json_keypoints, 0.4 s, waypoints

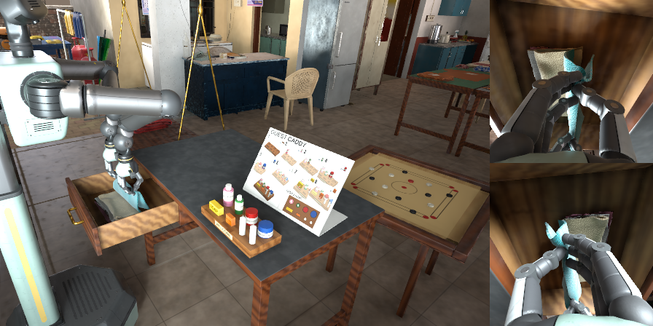R 318 -84 793, 1 -1 -100, -100 0 -1, 2, tips 0 -19 143, 23 -5 144, 0 1 147, -23 -4 143. L 317 87 795, 1 -1 -100, 100 0 1, 1, tips 0 12 142, 23 6 143, 0 -7 147, -23 7 143. Base. Camera -61 -1347 1565, 56 70 -45, 79 -61 4
{"right": {"points": [316.9, -82.3, 913.5, 328.6, -83.8, 793.5, 306.6, -83.8, 793.4], "thumb": [0.0, -18.7, 143.4], "index": [23.0, -4.8, 144.0], "middle": [0.0, 1.0, 146.6], "ring": [-23.0, -4.4, 143.2]}, "left": {"points": [316.0, 87.8, 914.8, 327.6, 87.1, 794.9, 306.8, 87.1, 794.7], "thumb": [0.0, 11.7, 141.7], "index": [23.0, 6.4, 143.0], "middle": [0.0, -6.8, 147.5], "ring": [-23.0, 7.5, 142.7]}, "base": [0.0, 0.0, 0.000]}

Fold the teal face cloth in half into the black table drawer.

{"right": {"points": [285.9, -82.0, 886.3, 296.6, -83.4, 766.4, 276.6, -83.4, 766.3], "thumb": [0.0, -8.1, 139.2], "index": [23.0, -7.9, 142.5], "middle": [0.0, -8.2, 142.3], "ring": [-23.0, -4.7, 143.1]}, "left": {"points": [284.8, 87.9, 887.8, 296.0, 87.2, 767.9, 276.1, 87.2, 767.7], "thumb": [0.0, 6.0, 139.1], "index": [23.0, 7.0, 142.3], "middle": [0.0, 2.6, 143.2], "ring": [-23.0, 6.8, 142.7]}, "base": [0.0, -0.2, 0.000]}
